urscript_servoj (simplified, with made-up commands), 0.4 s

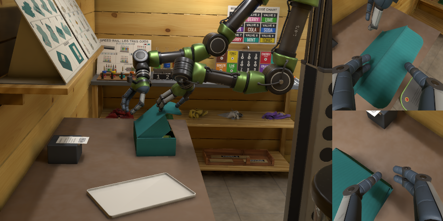R joints -5 32 52 45 -89 36, 695 -55 939, 42 31 -85, 68 -73 8, 25, tips 0 -22 146, 12 20 147, -12 20 146. L joints -4 5 95 52 -105 35, 530 42 984, 42 -50 -76, -82 -57 -7, 75, tips 0 47 145, 12 -45 147, -12 -45 147. Torso joints 766. Base. Camera 645 1706 1422, -6 -96 -27, -100 5 3
right: servoj([-0.0818, 0.5618, 0.9004, 0.7880, -1.5525, 0.6223])
right: rq_move(205)
right: set_thumb([0.000, -0.022, 0.146])
right: set_index([0.012, 0.020, 0.147])
right: set_middle([-0.012, 0.020, 0.146])
left: servoj([-0.0659, 0.0833, 1.6628, 0.9116, -1.8346, 0.6034])
left: rq_move(104)
left: set_thumb([0.000, 0.047, 0.145])
left: set_index([0.012, -0.045, 0.147])
left: set_middle([-0.012, -0.045, 0.147])
set_torso([0.766])
set_base([0.000, 0.000, 0.0000])

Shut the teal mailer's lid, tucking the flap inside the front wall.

right: servoj([-0.1745, 0.6451, 0.6547, 0.8101, -1.3745, 0.5698])
right: rq_move(206)
right: set_thumb([0.000, -0.021, 0.146])
left: servoj([-0.0665, 0.0832, 1.6623, 0.9101, -1.8332, 0.6017])
left: rq_move(105)
left: set_thumb([0.000, 0.046, 0.145])
set_base([0.000, 0.000, -0.0001])
